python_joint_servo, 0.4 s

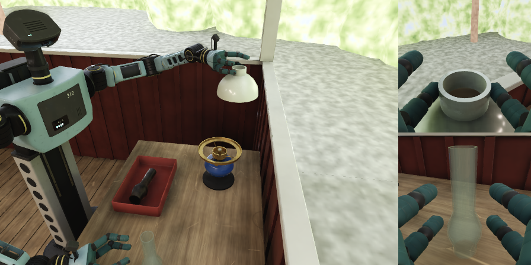R joints 75 75 -109 87 -128 -40 -61, 595 -333 949, 81 58 0, 58 -81 0, 48, tips 19 -33 131, 19 31 131, -19 31 131, -19 -31 131. L joints 88 59 -64 83 -101 24 -84, 711 295 1277, 94 -35 0, -35 -94 0, 78, tips 19 47 131, 19 -47 131, -19 -32 132, -19 32 132. Torso joints 666. Base. Camera 930 -636 1600, -31 78 -55, 93 37 0
right.servo_j([1.305, 1.305, -1.904, 1.518, -2.236, -0.696, -1.068])
right.gripper.move(0.048)
right.move_thumb(0.019, -0.033, 0.131)
right.move_index(0.019, 0.031, 0.131)
right.move_middle(-0.019, 0.031, 0.131)
right.move_ring(-0.019, -0.031, 0.131)
left.servo_j([1.530, 1.030, -1.119, 1.457, -1.759, 0.413, -1.463])
left.gripper.move(0.078)
left.move_thumb(0.019, 0.047, 0.131)
left.move_index(0.019, -0.047, 0.131)
left.move_middle(-0.019, -0.032, 0.132)
left.move_ring(-0.019, 0.032, 0.132)
torso.move(0.666)
base.move(0.000, 0.000, 0.000)

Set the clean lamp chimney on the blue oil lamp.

right.servo_j([1.332, 1.145, -1.919, 1.405, -2.147, -0.660, -1.103])
right.gripper.move(0.052)
right.move_thumb(0.019, -0.034, 0.131)
right.move_index(0.019, 0.034, 0.131)
right.move_middle(-0.019, 0.034, 0.131)
right.move_ring(-0.019, -0.034, 0.131)
left.servo_j([1.530, 1.033, -1.119, 1.461, -1.761, 0.413, -1.460])
left.move_middle(-0.019, -0.021, 0.131)
left.move_ring(-0.019, 0.021, 0.130)
